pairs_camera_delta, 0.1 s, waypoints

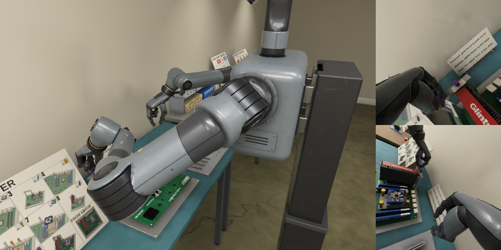R -140 -14 1184, 0 90 43, -95 13 -28, 7, tips 16 30 124, 25 63 125, 6 44 74, -13 40 67. L -336 162 944, 0 91 43, 86 22 -46, 6, tips 16 -34 124, 24 -57 125, 6 -57 125, -13 -41 67. Base. Camera 702, 0 -90 -43

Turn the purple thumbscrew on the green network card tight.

R: position x=+0 y=+0 z=+0 rotation rx=+0.1 ry=+0.8 rz=+0.1 grip=+1 thumb thumb_x=+0 thumb_y=+0 thumb_z=+0 index index_x=+0 index_y=-1 index_z=+0 middle middle_x=+0 middle_y=+0 middle_z=+0 ring ring_x=+0 ring_y=+0 ring_z=-1 | L: position x=+1 y=+0 z=+0 rotation rx=+0.1 ry=+27.3 rz=+12.4 grip=-6 thumb thumb_x=+1 thumb_y=-10 thumb_z=-3 index index_x=+0 index_y=+6 index_z=-2 middle middle_x=+0 middle_y=+6 middle_z=-2 ring ring_x=+0 ring_y=+0 ring_z=-3 | base forward=+0 left=+0 turn_left=+0.0
